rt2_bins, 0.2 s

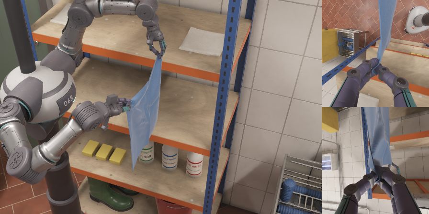R 380 -79 1518, 24 89 -39, -96 26 0, 0, tips 0 -1 97, 8 2 98, -8 0 97. L 380 190 1520, 25 1 -97, -97 -4 -25, 0, tips 0 3 97, 8 -1 99, -8 -1 98. Camera 796 -934 2342, -26 70 -66, 94 35 1

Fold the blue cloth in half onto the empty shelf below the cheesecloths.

0 128 128 114 128 128 128 253 128 128 128 128 128 128 128 128 128 128 128 113 128 128 128 255 128 128 128 128 128 128 128 128 128
